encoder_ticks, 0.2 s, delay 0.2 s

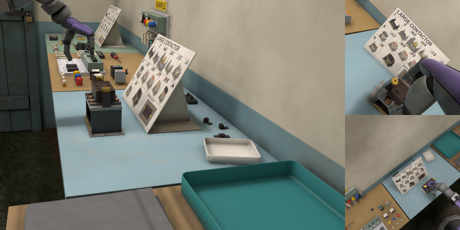R joints -29 101 20 1 -63 -1, 567 313 224, 0 0 -100, 86 51 0, 36, tips 15 10 122, 15 85 123, 6 36 87, -9 32 79, -18 32 70. Torso joints 683. Base. Camera 958 -906 479, -6 94 -34, 99 8 5
1713,3192,20,2058,1328,2035,36,15,10,122,15,85,123,6,36,87,-9,32,79,-18,32,70,683,0,0,2048

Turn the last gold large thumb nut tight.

done
